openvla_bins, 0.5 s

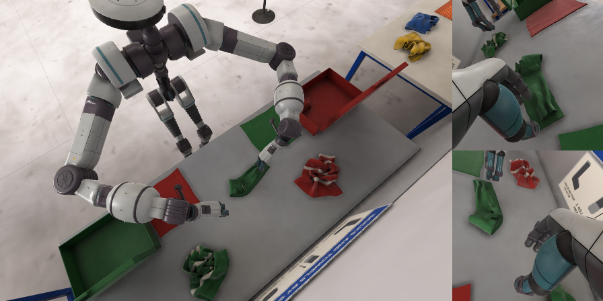R -69 283 984, -1 43 90, 100 -8 5, 64, tips 21 16 153, 30 100 154, 6 100 154. L 212 59 1162, 7 43 90, 68 -68 27, 46, tips 21 -25 153, 30 -91 154, 6 -91 155. Base. Camera 1988, -7 -42 -90

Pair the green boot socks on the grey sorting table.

100 150 119 130 142 120 138 128 128 128 128 128 128 128 128 128 118 142 160 126 127 128 99 128 128 128 128 128 128 128 128 128 128 128 128
